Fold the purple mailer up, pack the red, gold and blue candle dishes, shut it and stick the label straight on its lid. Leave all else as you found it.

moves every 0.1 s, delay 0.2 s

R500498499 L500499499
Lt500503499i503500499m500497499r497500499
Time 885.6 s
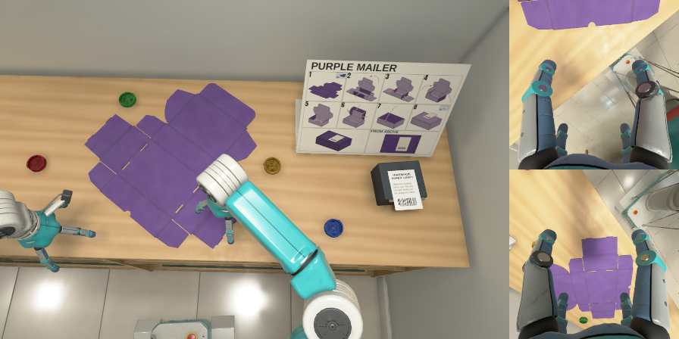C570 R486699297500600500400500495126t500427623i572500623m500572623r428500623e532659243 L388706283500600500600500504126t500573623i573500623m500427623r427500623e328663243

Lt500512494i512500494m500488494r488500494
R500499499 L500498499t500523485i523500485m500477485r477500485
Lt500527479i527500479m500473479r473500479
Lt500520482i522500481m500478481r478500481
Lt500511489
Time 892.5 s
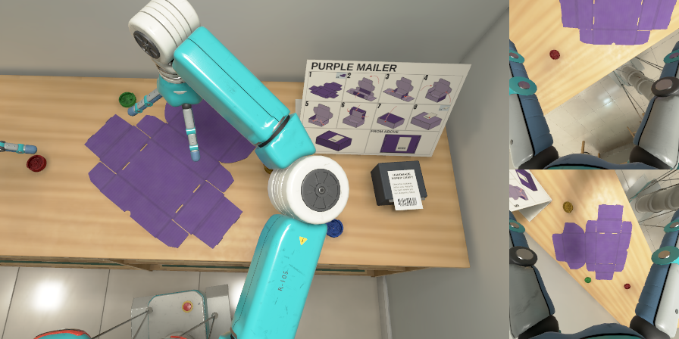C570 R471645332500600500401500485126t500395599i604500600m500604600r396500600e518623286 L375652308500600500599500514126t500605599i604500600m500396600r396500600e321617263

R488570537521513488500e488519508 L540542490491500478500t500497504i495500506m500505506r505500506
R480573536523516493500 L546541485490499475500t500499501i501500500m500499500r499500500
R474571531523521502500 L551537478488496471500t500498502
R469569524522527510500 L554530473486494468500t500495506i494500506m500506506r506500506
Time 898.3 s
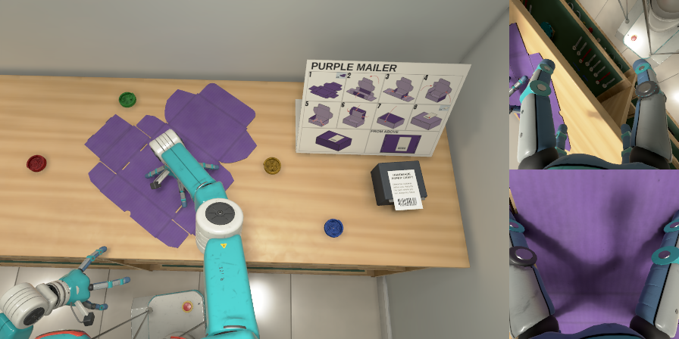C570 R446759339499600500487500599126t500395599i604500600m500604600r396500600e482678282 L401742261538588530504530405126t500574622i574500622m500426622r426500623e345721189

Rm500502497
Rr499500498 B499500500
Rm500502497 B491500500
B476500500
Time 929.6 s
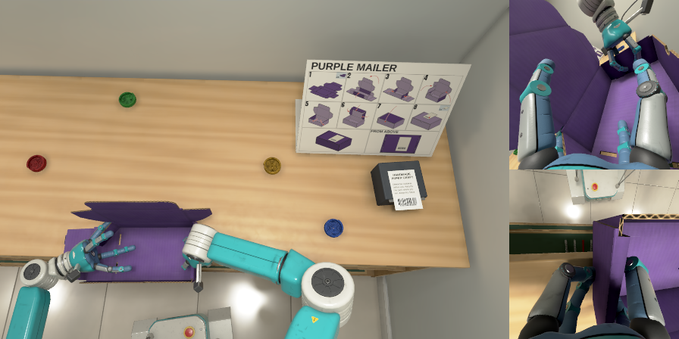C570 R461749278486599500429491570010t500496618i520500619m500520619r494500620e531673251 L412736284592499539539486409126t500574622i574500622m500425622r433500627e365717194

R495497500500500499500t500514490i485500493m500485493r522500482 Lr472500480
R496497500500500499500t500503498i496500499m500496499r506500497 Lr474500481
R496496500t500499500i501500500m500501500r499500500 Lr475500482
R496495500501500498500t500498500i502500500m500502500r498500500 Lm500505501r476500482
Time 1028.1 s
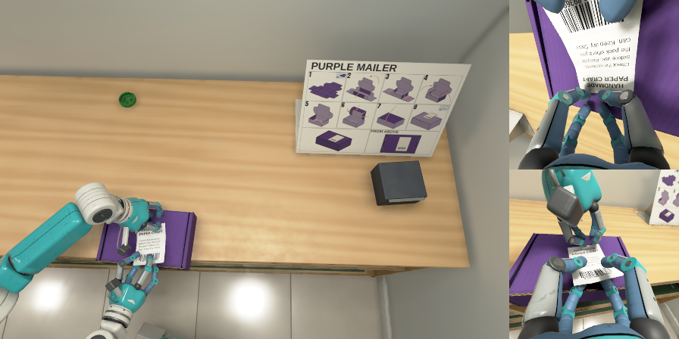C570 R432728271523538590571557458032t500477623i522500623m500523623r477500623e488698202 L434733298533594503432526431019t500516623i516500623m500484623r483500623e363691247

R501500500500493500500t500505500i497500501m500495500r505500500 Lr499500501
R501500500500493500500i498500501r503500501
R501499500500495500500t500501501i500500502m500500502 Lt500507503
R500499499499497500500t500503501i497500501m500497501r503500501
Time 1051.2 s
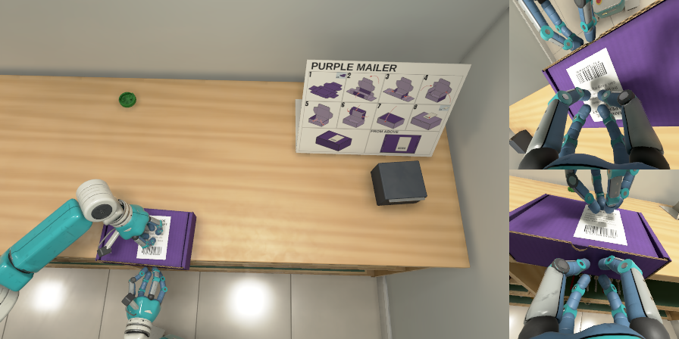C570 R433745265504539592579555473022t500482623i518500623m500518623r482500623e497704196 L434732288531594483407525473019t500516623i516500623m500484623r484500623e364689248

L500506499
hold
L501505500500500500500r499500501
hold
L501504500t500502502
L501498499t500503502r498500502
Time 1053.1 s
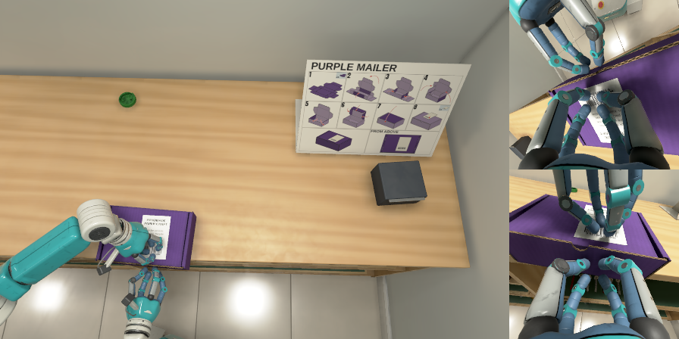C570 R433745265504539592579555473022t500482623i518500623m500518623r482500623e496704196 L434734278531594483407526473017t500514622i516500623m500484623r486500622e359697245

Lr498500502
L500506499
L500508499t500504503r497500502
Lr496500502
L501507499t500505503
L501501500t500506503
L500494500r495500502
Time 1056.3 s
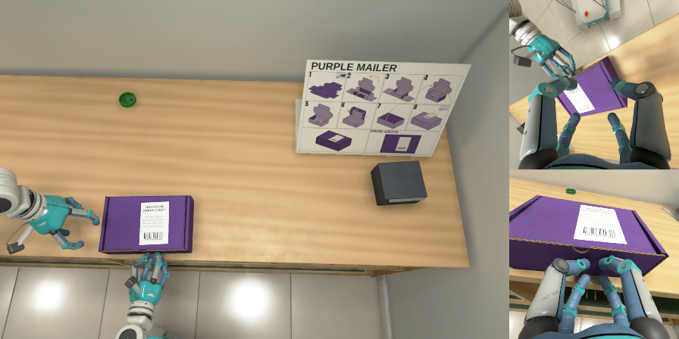C570 R433745274504539592579555473022t500482623i518500624m500518623r482500623e494702198 L398707288531594486407527474067t500540623i540500623m500460623r460500623e329682251

R500498499
R500498498
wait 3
R500497492t500497500i503500500m500503500r497500500
R501496483t500496500i504500500m500504500r496500500
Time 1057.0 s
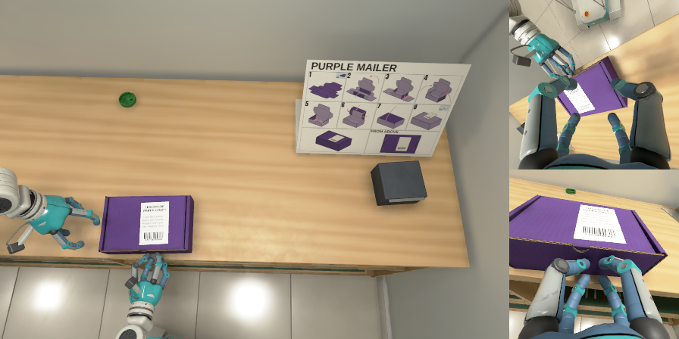C570 R433745274504539592579555473022t500482623i518500624m500518623r482500623e494702198 L398707288531594486407527474067t500540623i540500623m500460623r460500623e329682251

R506492477t500493500i507500500m500507500r493500500
R513487475t500496500i503500500m500503500r496500500
R521480476t500492500i508500500m500508500r492500500
R527476478t500497500i504500500m500504500r496500500
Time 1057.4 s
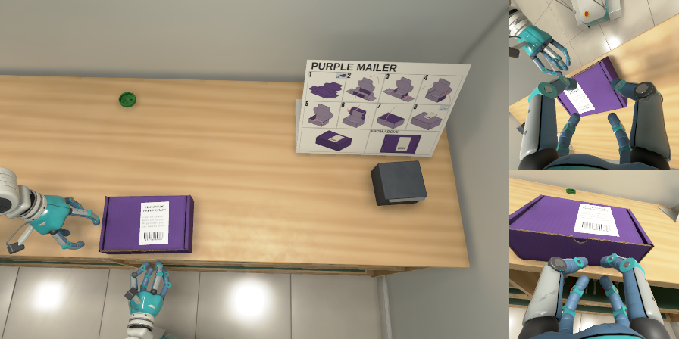C570 R436742265504539592579555474034t500476623i523500624m500523623r477500623e501702196 L398707288531594486407527474067t500540623i540500623m500460623r460500623e329682251

R532473483t500492500i509500500m500509500r491500500
R534473487t500497500i504500500m500504500r496500500e537485488
R531475491500500500500t500491500i509500500m500509500r490500500
R525480493t500497500i503500500m500503500r496500500
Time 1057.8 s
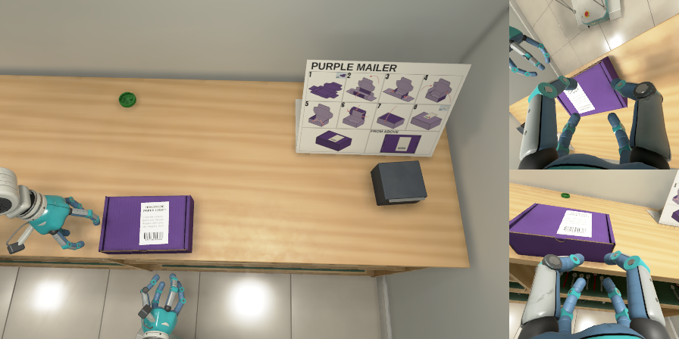C570 R450731258504538592579555474048t500469623i530500624m500530623r470500623e516696192 L398707288531594486407527474067t500540623i540500623m500460623r460500623e329682251

R517485496t500490500i510500500m500510500r490500500
R511490498t500493500
R505495499
hold
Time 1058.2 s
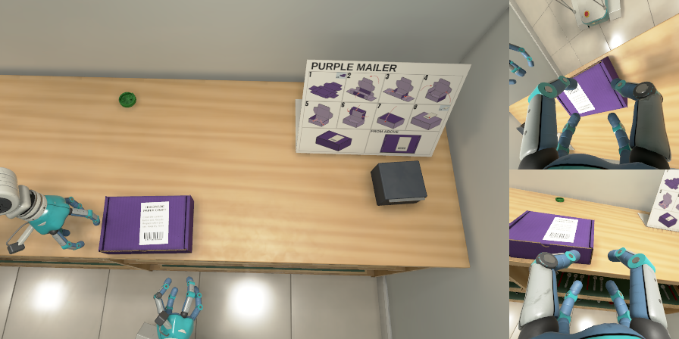C570 R458724256503538592579555474064t500461623i538500624m500538623r462500623e525691189 L398707288531594486407527474067t500540623i540500623m500460623r460500623e329682251

hold
hold
hold
hold
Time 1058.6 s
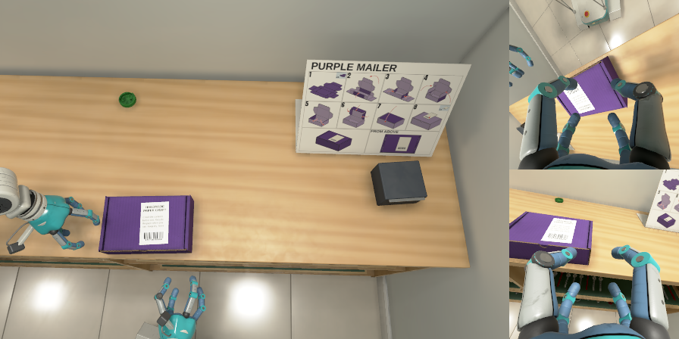C570 R458724256504538592579555474069t500459623i541500624m500541623r459500623e525690189 L398707288531594486407527474067t500540623i540500623m500460623r460500623e329682251

hold
hold
hold
hold
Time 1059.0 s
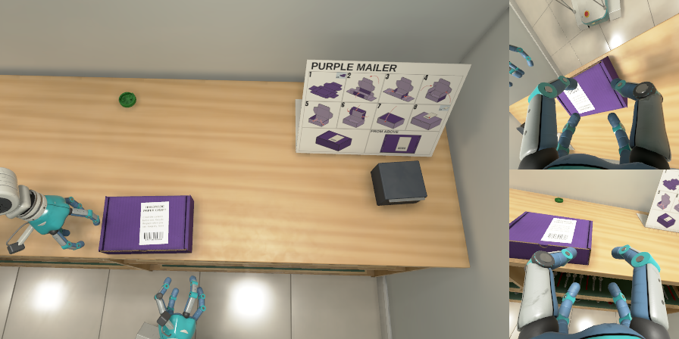C570 R458724256504538592579555474069t500459623i541500624m500541623r459500623e525690189 L398707288531594486407527474067t500540623i540500623m500460623r460500623e329682251

done
